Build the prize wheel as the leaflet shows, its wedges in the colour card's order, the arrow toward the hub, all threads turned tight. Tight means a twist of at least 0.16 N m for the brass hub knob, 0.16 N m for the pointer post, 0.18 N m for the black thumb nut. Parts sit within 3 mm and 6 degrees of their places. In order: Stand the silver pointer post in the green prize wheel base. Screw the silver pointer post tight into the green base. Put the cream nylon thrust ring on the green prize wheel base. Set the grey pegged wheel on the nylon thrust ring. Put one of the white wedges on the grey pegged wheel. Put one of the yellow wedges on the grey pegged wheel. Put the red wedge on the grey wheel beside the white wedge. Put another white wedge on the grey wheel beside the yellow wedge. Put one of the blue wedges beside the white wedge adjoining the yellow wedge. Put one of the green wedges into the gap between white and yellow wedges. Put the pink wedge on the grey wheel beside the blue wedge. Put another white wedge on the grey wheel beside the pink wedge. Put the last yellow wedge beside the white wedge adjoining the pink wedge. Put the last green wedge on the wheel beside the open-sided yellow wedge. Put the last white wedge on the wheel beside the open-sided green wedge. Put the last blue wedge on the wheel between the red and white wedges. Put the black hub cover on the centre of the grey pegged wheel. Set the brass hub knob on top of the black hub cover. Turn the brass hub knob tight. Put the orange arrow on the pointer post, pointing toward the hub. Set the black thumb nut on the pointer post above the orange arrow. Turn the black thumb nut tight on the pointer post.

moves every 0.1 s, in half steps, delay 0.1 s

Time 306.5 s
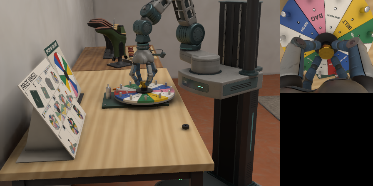C517 R501613659500600500419500442044t500469657i532500657m500531657r468500658e545500691

R503500500500390500500
R499500499500390500500
R500500500500392500500
R500500500500402500500
R500500500500420500500
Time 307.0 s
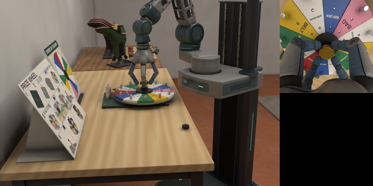C517 R501613659500600499506499400044t500469657i532500657m500531657r468500658e544499691

R499500499501454501500
R501500499501484501500
hold
hold
hold
hold
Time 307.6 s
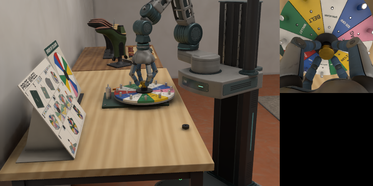C517 R501613659500600500543500410044t500469657i532500657m500531657r468500658e544499691

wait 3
R500500500500502500500t500504500i495500500m500496500r506500499
R500500500500506500500
R500500500500512500500i495500500m500496500
R500500500500520500500t500504500i499500500m500496500r505500500
R500500500500538500500t500501500i498500499m500499500r501500500e506506500
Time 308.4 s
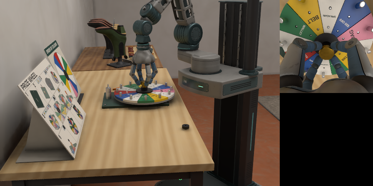C517 R501613659500600500537500407037t500472657i528500658m500528657r472500657e544499691

R500502500500560500500t500503499i492500497m500494498r506500498
R500500500500586500500t500506497i487500495m500489495r510500495
R500502500500608500500t500508496i485500494m500486494r514500494
R500500500500618500500r513500494
R500500500500620500500m500488495
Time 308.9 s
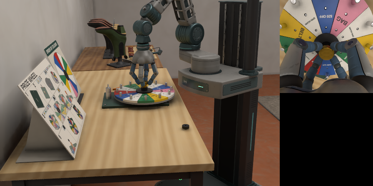C517 R501613659500600500465500406034t500474656i527500657m500527657r474500657e544500691

R500500500500620500500e507508499
R500500500500620500500
R500500500500620500500
R499500499500620500500
R499500499500622500500
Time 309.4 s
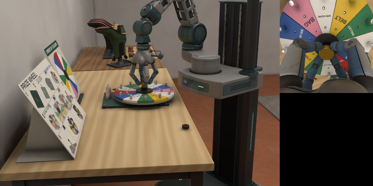C517 R501613660501600501401501489034t500474656i527500657m500526657r474500657e545501690

R499500499499622501500e508506500
R499500499500620500500
R500500500500620500500
R497500500500620500500
R500500500500620500500t500506498i488500495m500489495r511500495e510506499
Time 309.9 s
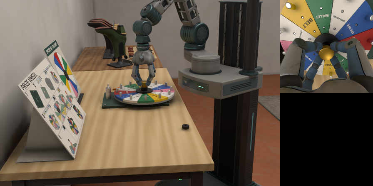C517 R501613659501600500445500584034t500474656i527500657m500526657r474500657e546502690

R500500500500494500500t500507498i487500495m500488495r513500495
Ri488500495r514500494
hold
R500500500500500500500t500507497
hold
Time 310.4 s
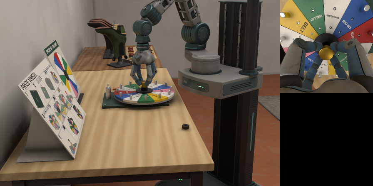C517 R501613659500600500453500588034t500473657i526500657m500526657r473500657e547502690

hold
R500500500500506500500
R500500500500516500500
R500500500500524500500
R500500500500526500500
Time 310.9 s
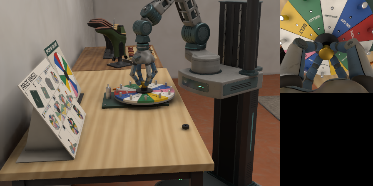C517 R501613659501600500460500592034t500473656i526500657m500526657r473500657e547502690

R500500500500526500500
R500500500500526500500
R500500500500520500500
hold
hold
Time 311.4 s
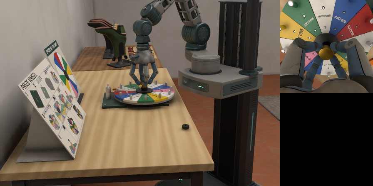C517 R501613659501600500478500598034t500473656i526500657m500526657r473500657e547502690

Rt500506498i489499496m499489496r512499495
Rt500503499i495500498m500495498r506500498
Rt500499500i501500500m500501500r499500500
Rt500497500i503500500m500503500r497500500
Rt500496500i504500500m500504500r496500500
hold
Ri504500500m500503500r497500500
Rt500498500m500503500r497500500
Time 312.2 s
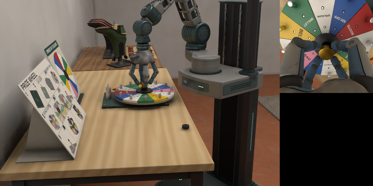C517 R501613660501600500479500598042t500469657i530500657m500530657r470500657e547502690

hold
R500488500
R500470500i501500500
R497450508500492500500t500499500
R494436522500478500500
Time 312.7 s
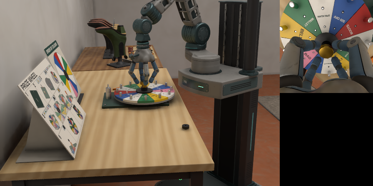C517 R501610660500600500479500598047t500467657i533500657m500533657r467500657e549501691

R486442549500468500500t500499500
R475458578501462499500
R466476601501458499500
R461490611500456500500
R453498610501454501500
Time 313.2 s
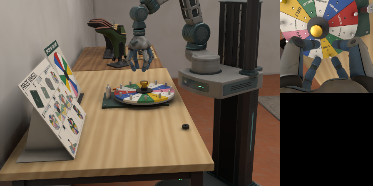C517 R496598675501600500452501588048t500466657i533500657m500533657r467500657e555498699

R444500607501454501500
R433504596503456500500
R428508584503458500500e441526517
R433530566501460501500
R446556551501462501500
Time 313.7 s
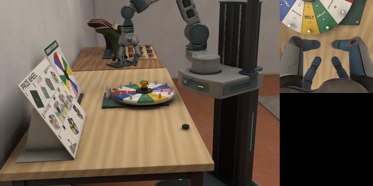C517 R481598702501600500421501561048t500466657i533500657m500533657r467500657e545502705

R461576531501462501500
R477584516501464501500
R490574507501472501500
R496558501501478501500
R499534499501486501500
